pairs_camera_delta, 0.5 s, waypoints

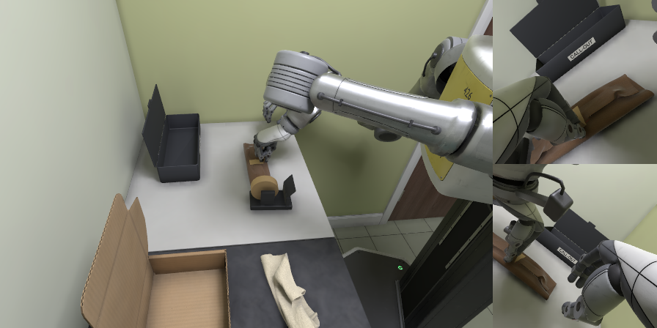R 105 -164 1079, -42 76 50, -87 -18 -45, 32, tips 15 27 134, 25 75 135, 6 75 136, -12 75 132. L 60 -19 1004, -6 76 64, 99 -2 12, 0, tips 17 -44 135, 18 -57 136, 7 -48 68, -11 -46 60. Base. Camera 1464, 1 -76 -65

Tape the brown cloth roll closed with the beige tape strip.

R: position x=+0 y=+0 z=+0 thumb thumb_x=+0 thumb_y=-1 thumb_z=+0 index index_x=+0 index_y=+0 index_z=+0 middle middle_x=+0 middle_y=+0 middle_z=+0 ring ring_x=+0 ring_y=+0 ring_z=+0 | L: position x=+9 y=+4 z=+4 rotation rx=-0.2 ry=-0.1 rz=+0.1 grip=+28 thumb thumb_x=-3 thumb_y=+23 thumb_z=-2 index index_x=-2 index_y=-26 index_z=-3 middle middle_x=+0 middle_y=+1 middle_z=+11 ring ring_x=+0 ring_y=+2 ring_z=+11 | base forward=+0 left=+0 turn_left=+0.0
